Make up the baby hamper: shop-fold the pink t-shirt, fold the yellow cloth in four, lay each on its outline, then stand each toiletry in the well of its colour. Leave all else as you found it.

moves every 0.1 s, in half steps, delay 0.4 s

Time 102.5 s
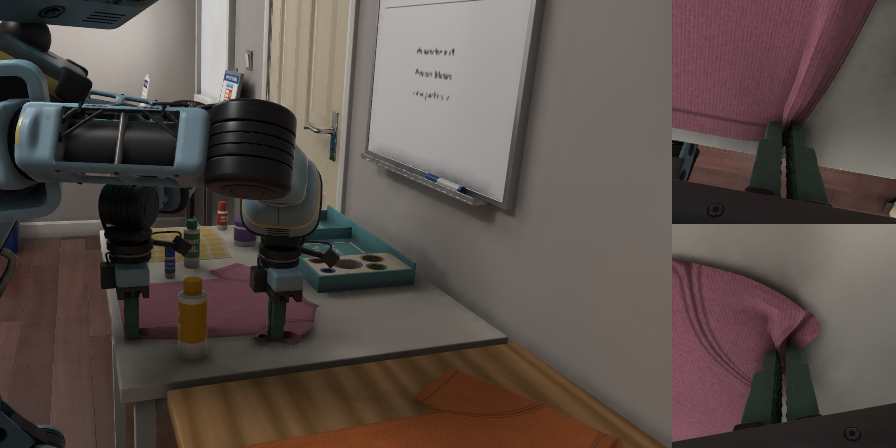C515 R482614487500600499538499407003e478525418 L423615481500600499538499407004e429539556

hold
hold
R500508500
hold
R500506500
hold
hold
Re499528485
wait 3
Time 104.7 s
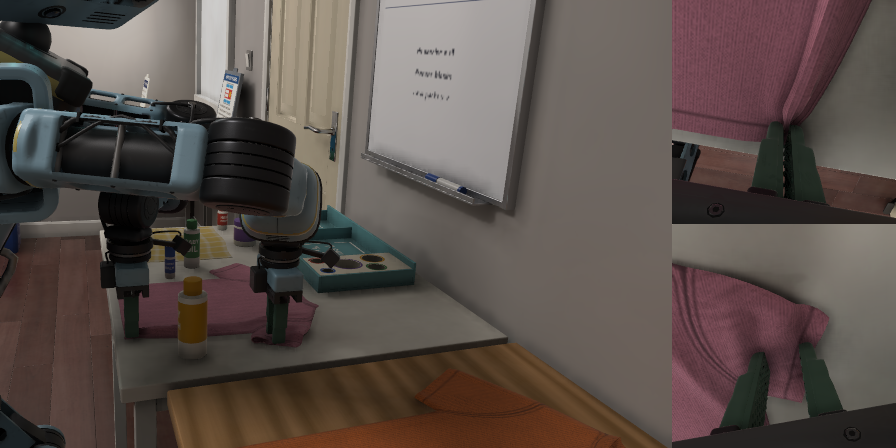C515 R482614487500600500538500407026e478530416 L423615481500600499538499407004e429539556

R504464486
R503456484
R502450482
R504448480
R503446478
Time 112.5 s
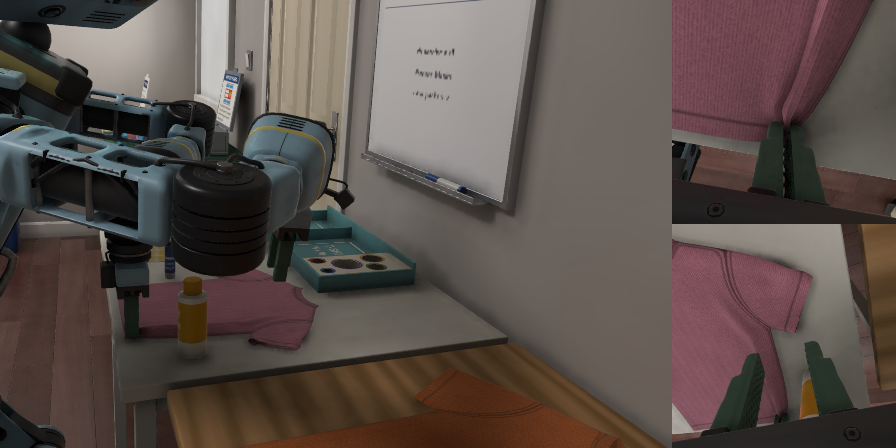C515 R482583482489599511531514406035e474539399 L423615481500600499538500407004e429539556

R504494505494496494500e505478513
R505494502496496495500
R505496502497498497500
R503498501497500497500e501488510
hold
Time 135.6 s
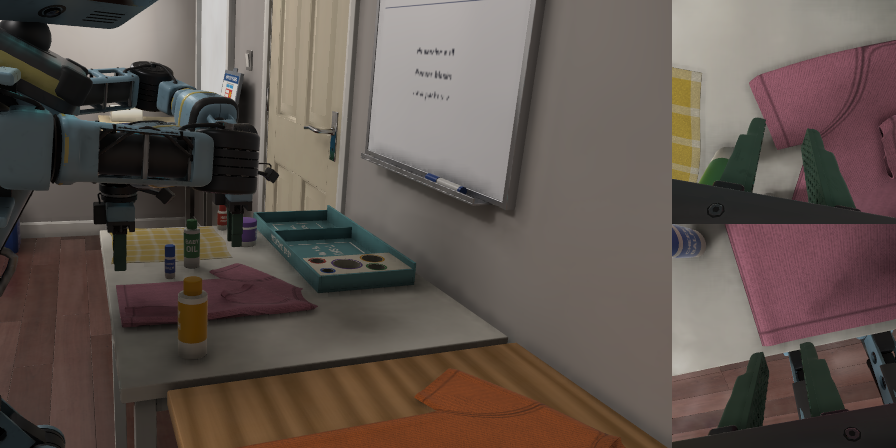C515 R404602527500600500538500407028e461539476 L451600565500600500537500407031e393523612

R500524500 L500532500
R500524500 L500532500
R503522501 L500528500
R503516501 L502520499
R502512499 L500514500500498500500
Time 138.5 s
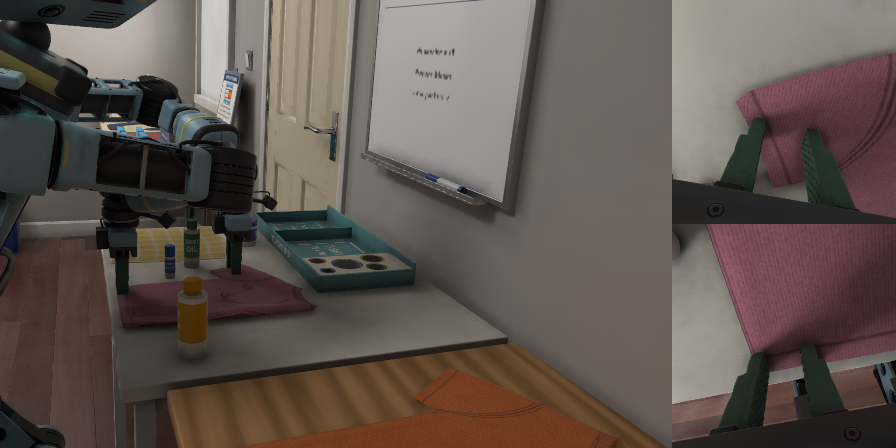C515 R405614528500600500538500408024e460546476 L450615564500600501538501408028e395531611

R502506495498500501496 L502506495500500500496
R504504494 L502506495
R504506494500500500496 L502506495499502498496
L502506493
R502506495500500500497 L502506495498500501497
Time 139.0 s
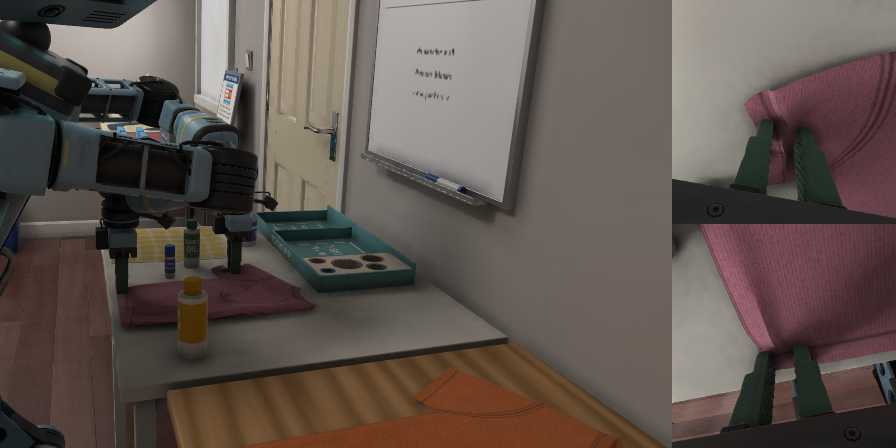C515 R405614527500600500538500408017e461546475 L451615564500600501538501408019e396531610

R504506494 L502506495
R504506494 L502506495500500500497
R504506494 L502506495
R504506494 L501506496
hold
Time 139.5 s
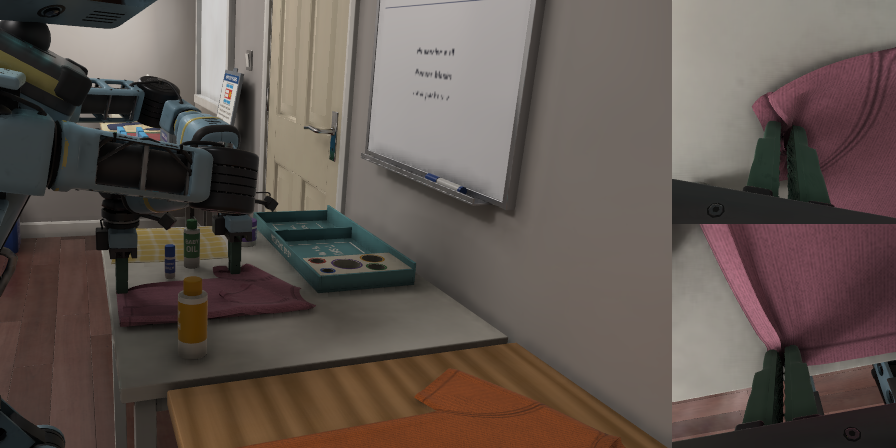C515 R405614526500600500538500408004e461546474 L451615562500600501538500407008e397532609

hold
hold
hold
hold
hold
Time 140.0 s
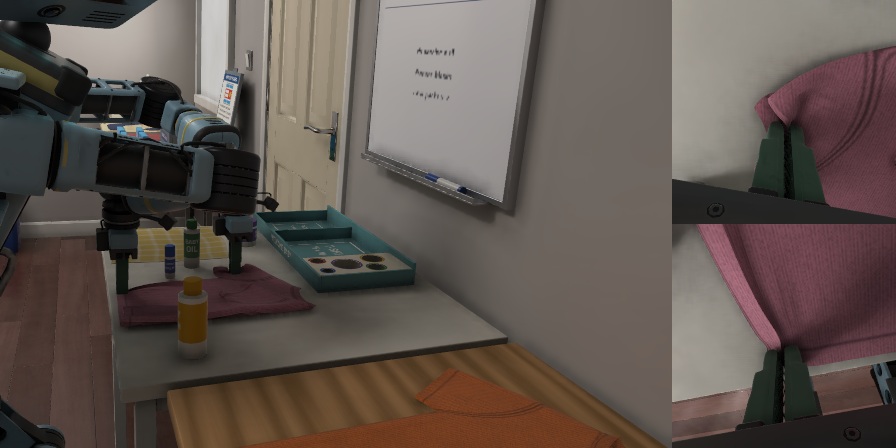C515 R406614525499600500538501408004e462546474 L452615561500600501538501407003e397532609

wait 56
R501504497500500500500 L501500497501500502500
R501502497503500501500 L501496497503500503500
R503500497505500502500 L502488495505500502500
R503498497505500502500 L504482492505500502500
R501494497505500502500 L504476488505500502500
R501492497505502502500 L505476490505500502500
R501490497507502502500 L506474487507500502500
R501490497507500502500 L507476485508500504500
R502490495508500504500 L508476480508500504500
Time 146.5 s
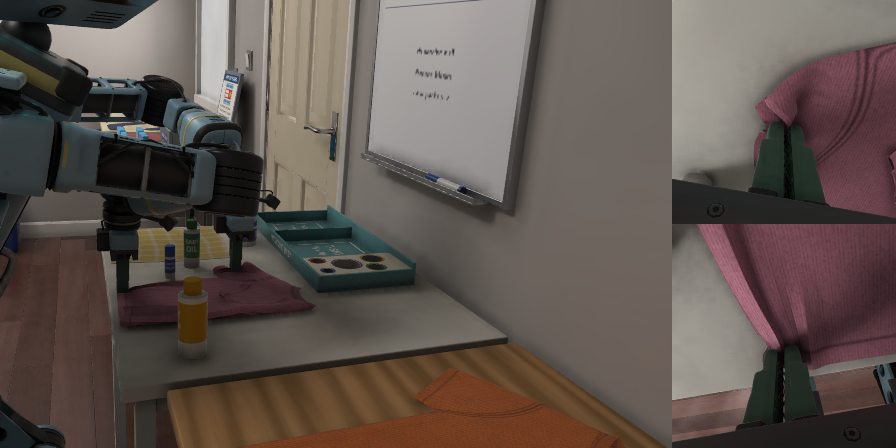C515 R406614525498600503538504408004e463546472 L452613560498600504538504408003e400530607

R502490495508500504500 L509476478508500504500
R502492493508500504500 L509476476508500504500
R502492493508500504500 L509478476508500504500
R502492493508500504500 L510480475508500504500
R504492492508500504500 L512482473508500504500
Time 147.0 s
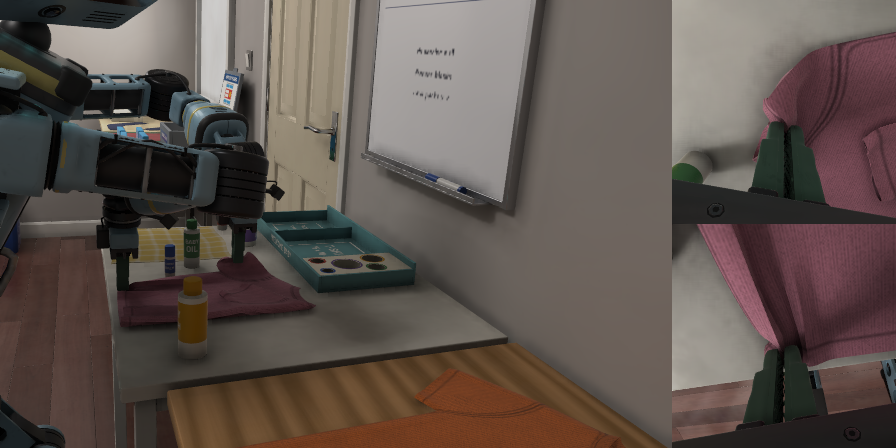C515 R406612524496600509538509408004e466546468 L453607557496599509538510408003e404526603

R503494490508500504500 L511484471508500504500
R503494490510500503500 L511486471510500503500
R504494492510500503500 L513490470510500503500
R504494492508500504500 L513492470508500504500
R503496490508500504500 L513496470508500504500
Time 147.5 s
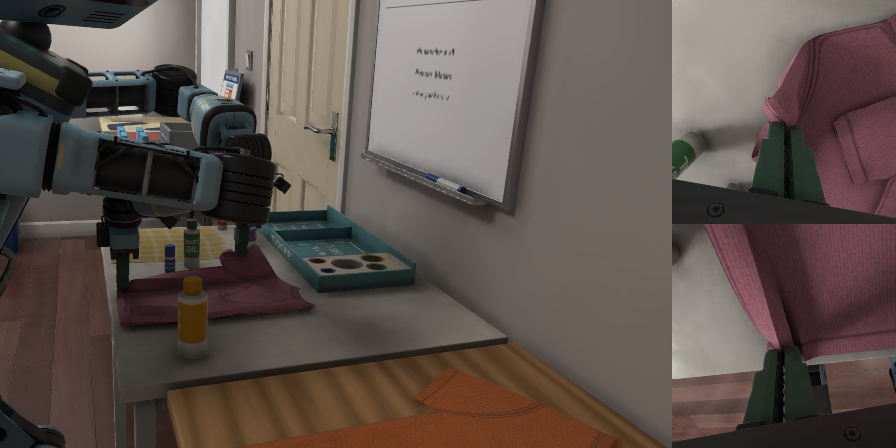C515 R407609522492598517537518409004e468546462 L456600550493598517537519409003e411523596

R503498490508500504500 L512498473508500504500
R503498490507500502500 L511500471508500504500
R503498490507500502500 L511502471508500504500
R504500492508502504500 L512504473508500504500
R504502492508502504500e510502473 L512506473508500504500
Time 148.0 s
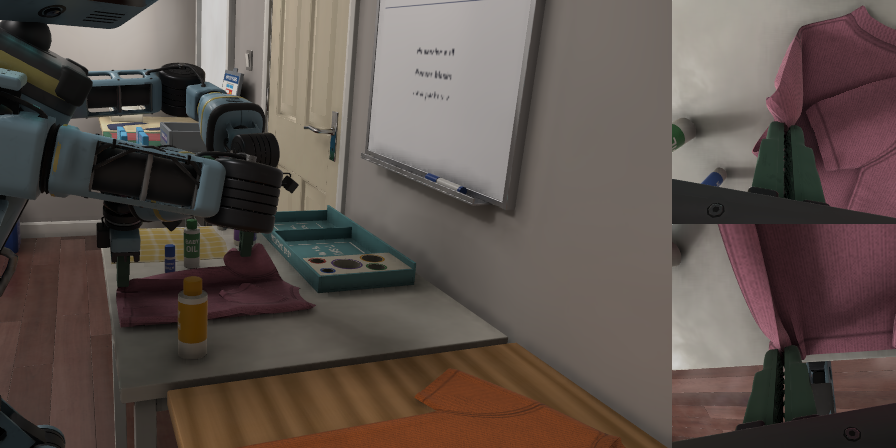C515 R408607520490596524537527411004e471547456 L460597542490596525537527411003e418522585

R504502492508500504500 L512508473507500502500
R504502492508500504500 L510512475509500501500
R502504493508500504500 L509516478510500503500
R502504493510500503500 L509518478508500504500
R502506495510500503500 L508518480508500504500
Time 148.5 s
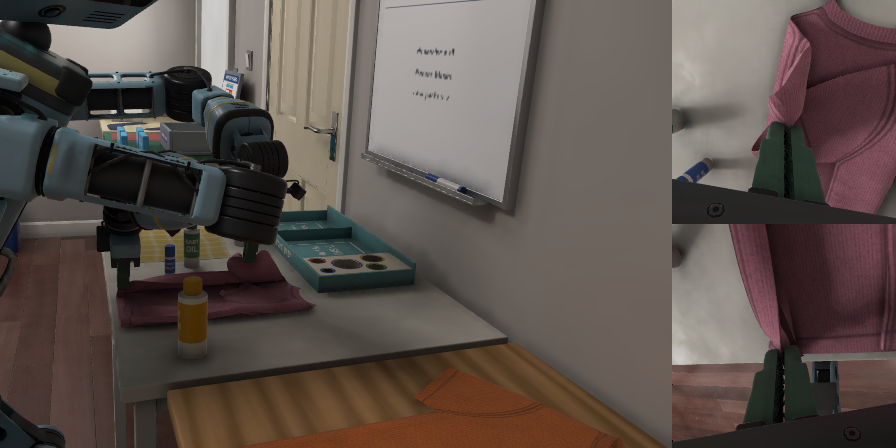C515 R409607518487594531535533412004e473548449 L462598535487594531536534413003e424523574

R501506497508500504500 L507518485508500504500
R501506497505500502500 L508518487507500502500
R501506497505500502500 L506520487505500502500
R501508497505500502500 L503520490505500502500
R499508498505500502500 L504518492505500502500
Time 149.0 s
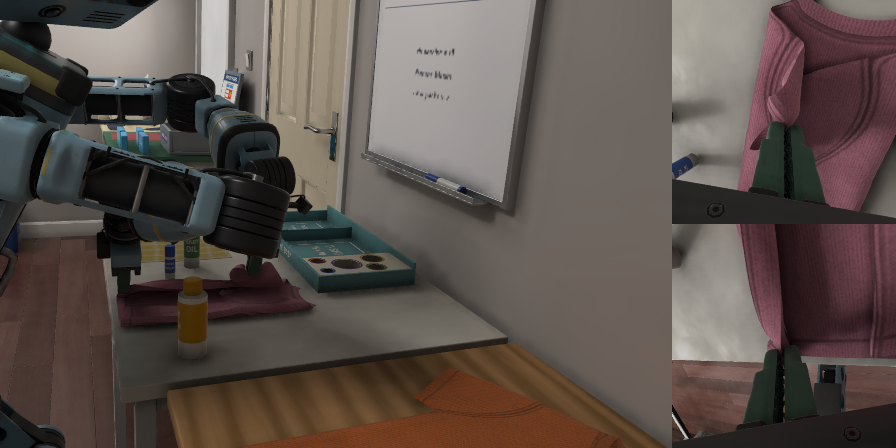C515 R410608516484591539534542416004e474551442 L465602528484591539535542416003e428527564

R500506500505500502500 L502514493505500502500
R500502500507500502500 L501510496504500501500
L502506499
L502502499502500499500
L500500500
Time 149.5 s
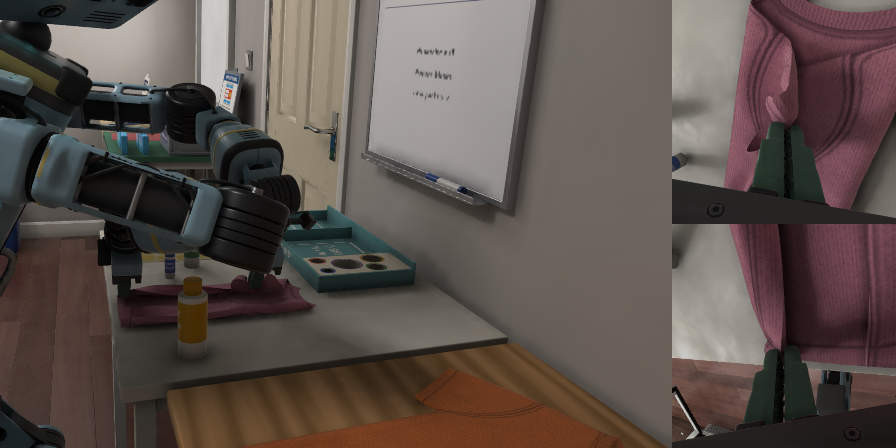C515 R410610515482588543533547418004e474554438 L467607525481588543534547419003e429531556

hold
hold
hold
hold
hold
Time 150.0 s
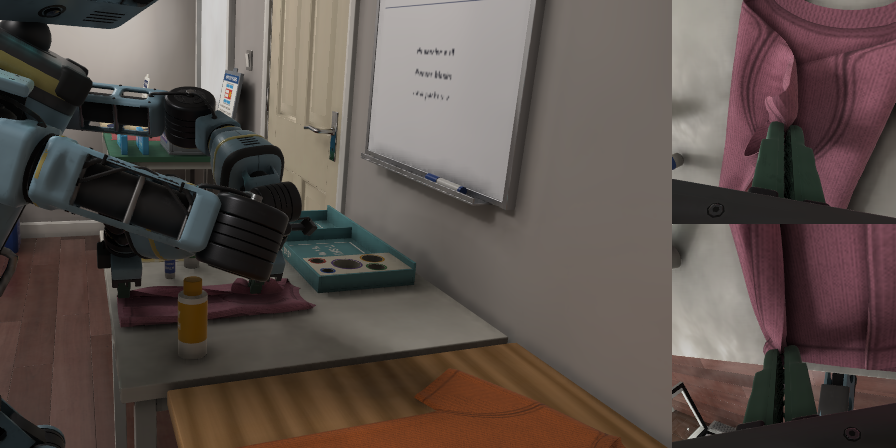C515 R410610515481587546533549420004e474555435 L467608524481587546534549420003e430532554

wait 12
R501500497495500498505 L502500499496500499505
R502500495490500497511 L501498497490500497511
R504498494490500495500 L501496497490500495500e498486518
R504496492488500496507 L503494497490502495508
R503494490488500496500 L502494495488502496500
R502494493488500496510e502476525 L501494496488500496509
R501494497487500494500 L501494497485500494500
R500494500482498491510 L501494502483500493510
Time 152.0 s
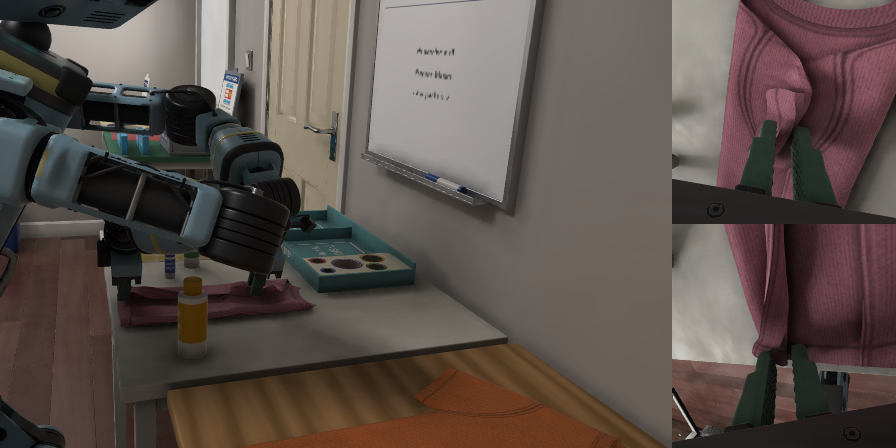C515 R410610514483589542534545417015e474553438 L467608524482589542534545418014e429531556

R499494503480498492500 L498494505480500492500
R498494505480500492509 L496494508480500492509
R496492506480500492500 L497494510482500491500
R496492508480500492510 L497492510482500491510
R497492510482500491500 L495494510480500492500
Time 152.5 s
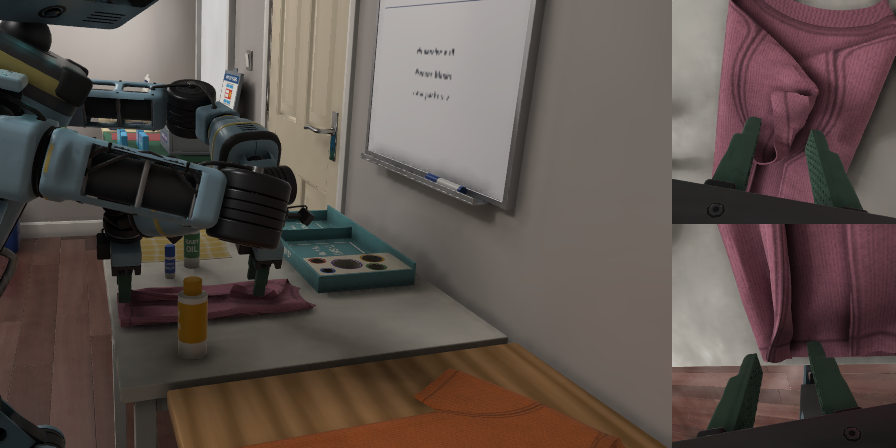C515 R411609513488595529536532412042e474548446 L467607523487595530536532412041e428529564

R496494508482500491509 L496496512480500492510
R496496506480500492500 L495496510480500492500
R498498505481500494500 L496498508482500491500
R499500504485500494500 L499502504485500493500
R499504504487500494500 L499508503486500496500
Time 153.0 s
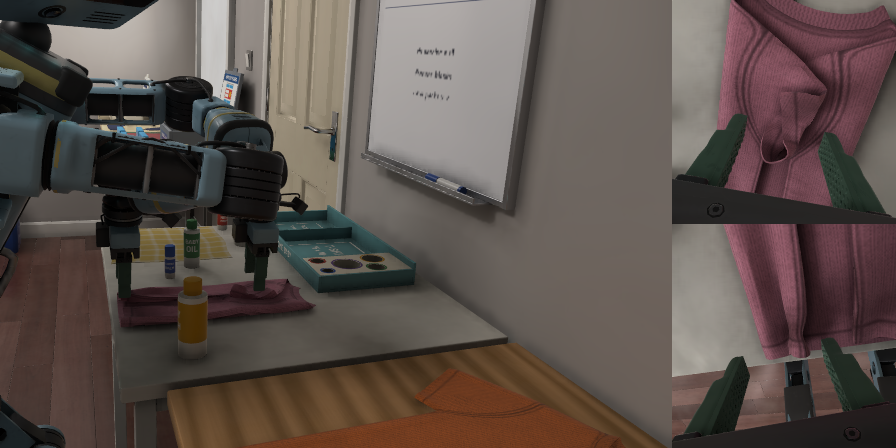C515 R410607514495599512538513408061e471543459 L466605526495599512537513408060e423528577

R499510503487500494500 L501516504488500496500
R499512503488500496500 L501520504488500496500
R498512501490498495500 L501516502490500495500
R502510499490498495500 L502512499490500495500
R501506497 L502506499
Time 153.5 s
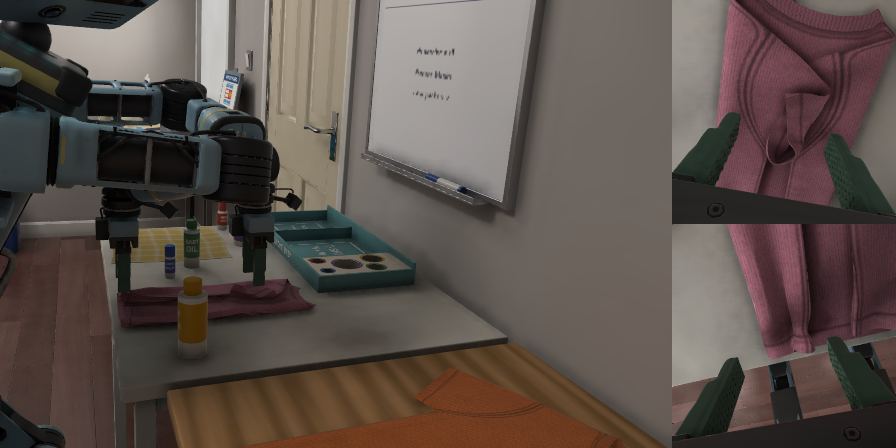C515 R409606516502600496538496407070e466540468 L466605527501600497538496407070e417530587

R501502496 L503504497
R504500492 L503502490
R505500490e504492494 L504502488
R504500488 L507500485
R506502485 L509500484
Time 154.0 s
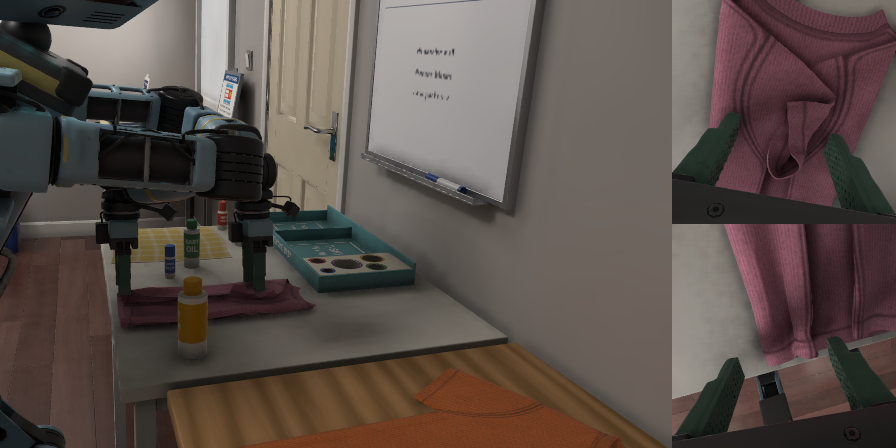C515 R409609516505599487538486409070e463541473 L466609528505599488537487408070e414534592

R507502483 L508502480498500501500
R506500481 L508502480
R508500480 L509500478
R508500480 L509500478
R508500480 L509500478
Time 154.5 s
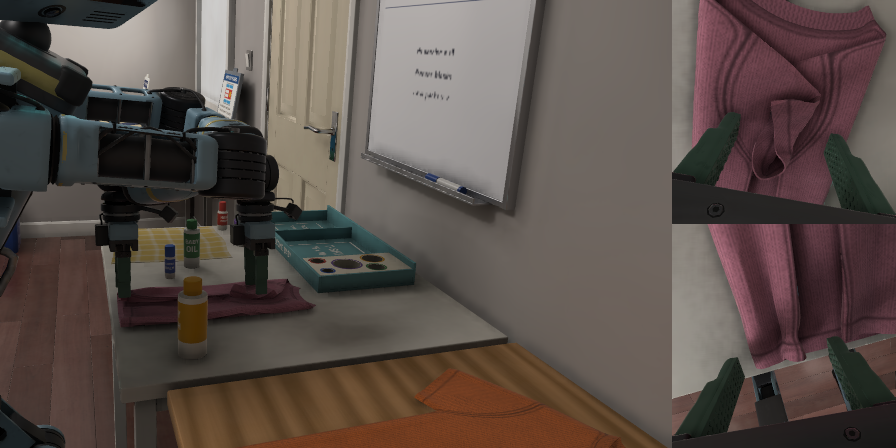C515 R410609513505599487538486409070e465540471 L468609525505599488537487408070e416535589

R508502480 L510500480
R506502481 L509500478
R507500483 L508500480
R507500483 L508500480
R507500483 L508500480
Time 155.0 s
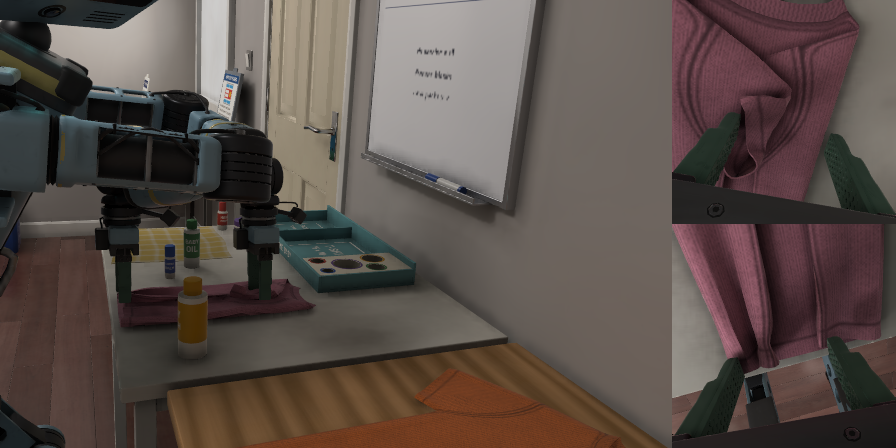C515 R412609508505599487538486409070e467540467 L470609519505599487537486408070e419536584

R506502481 L509498478
R508502480 L511498477
R508502480 L511498477
R508500480 L509498476
R507500483 L508498480
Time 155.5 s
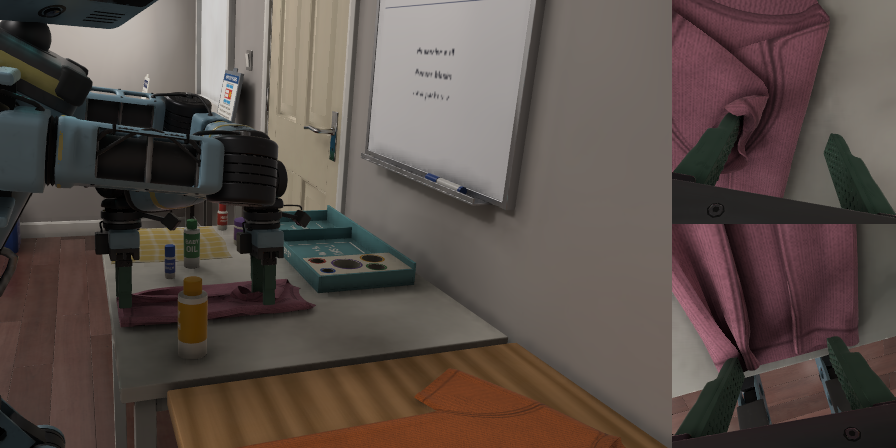C515 R414609503505599487538486409070e470540462 L472609513505599487537486408070e422536579

R506502485 L507498483
R505502490 L506500487
R502500495 L503500490
hold
hold
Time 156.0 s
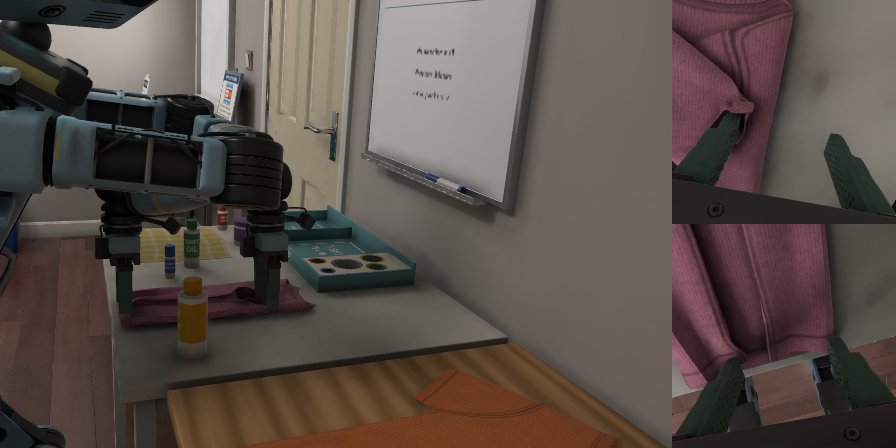C515 R416610498505599487538486409070e472540458 L475609507505599487537486408070e424537573

R500500500
hold
R500498500500502500497 L500498500502500499496
R500490500504502501500 L501490502505500502500
R500480500510500503497e507484485 L498480501510500503497
R500470500510500505500e511478477 L500466500512500504500e510468480
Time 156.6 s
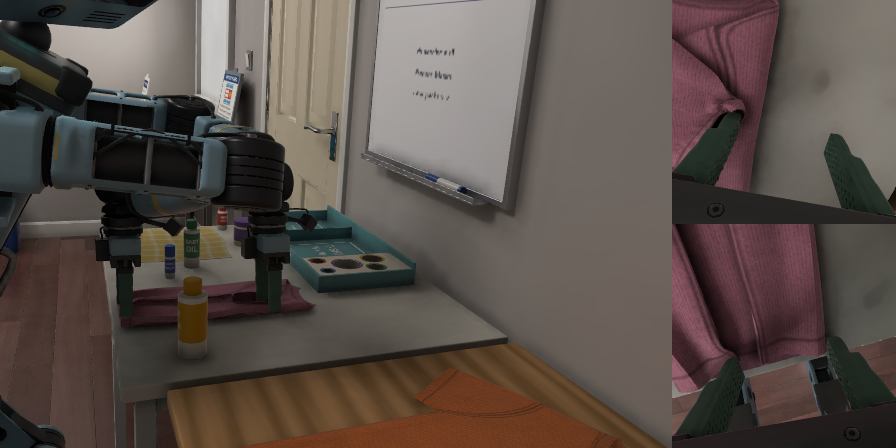C515 R417610496505599487538486409070e472540456 L476609505505599487537486408070e425537571

R498464501511500507496e510478475 L499458498512500504497e509462478
R501464502512500504500e512482473 L500458500512498504500
R500472500512498504500 L498466501510498505500
R500482500508490504500 L498474505504490505500
R502490499504482501497 L493484509499480503496
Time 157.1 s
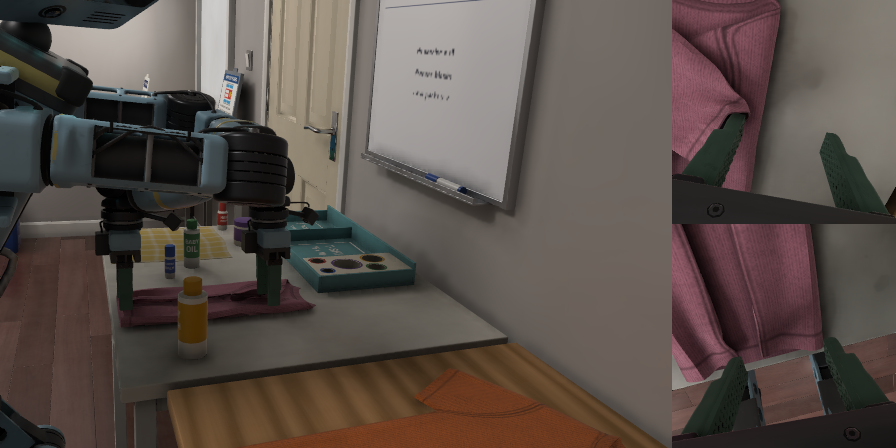C515 R417607497504600491538491408064e474537454 L475606505504600492537491408063e426533569

R504494499502478499500 L485488518496474499500
R504496499502476499500 L479488524494474500500
R504496499503476501500 L473488531494474500500
R504496501504476501497 L468488536494474500497
R504496501504478501500 L464488542494474500500
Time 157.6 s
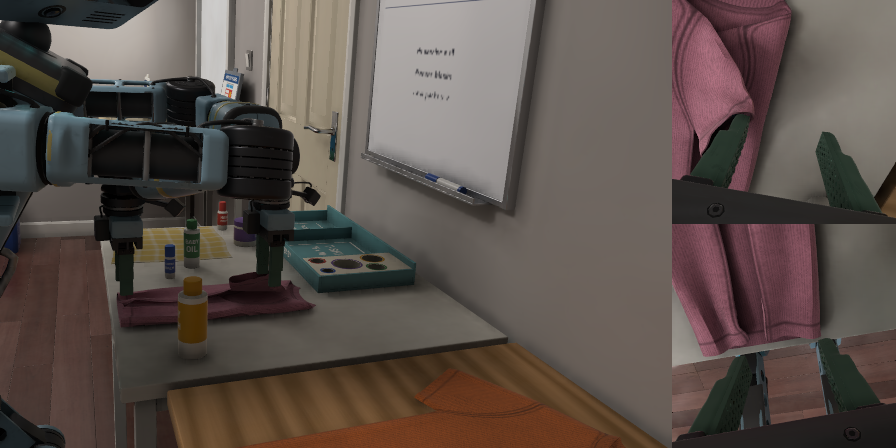C515 R417599496500600501544501410057e476534448 L475596506500600499545499411056e427527566

R506498500502478499500 L461490545494474502500
R506498498502478499500 L458492544494474502500
R506498498502476499496 L456492545494474502497
R508498499503476501500e502488489 L456492545496476501500
R508498499503476501500 L456494543496476501500e457486553
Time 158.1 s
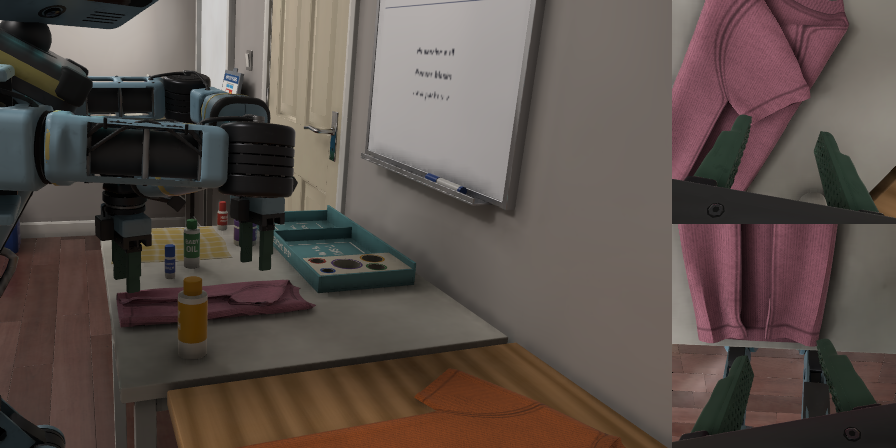C515 R418598496500600503563503422054e476532445 L467593515501600494565494425053e421525580

R508498499504478501500 L454496539494474500500
R508498499504478499497 L457494534494474500496
R506500500502478499500 L459496529494474502500
R508498499502476499500 L464496523494474502500
R508500499503476501500 L467498514494476502500
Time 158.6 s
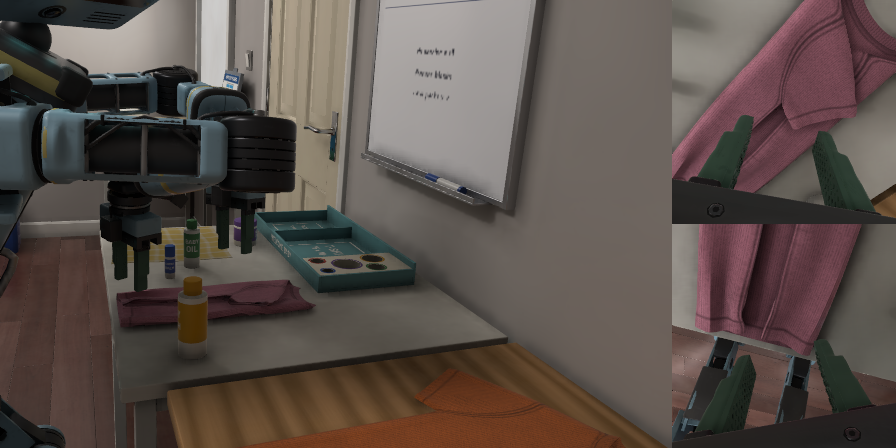C515 R419598496499600505577504436050e477530443 L457591526502599490580492440050e411523596

R508500499504476501497 L469500502496476501497
R510500499505474496500 L472502493496474499500
R513500500504472492500 L473504488495474498500
R513502502506472492500 L471508483493476498500
R516502503506470492497 L467512480493476498497
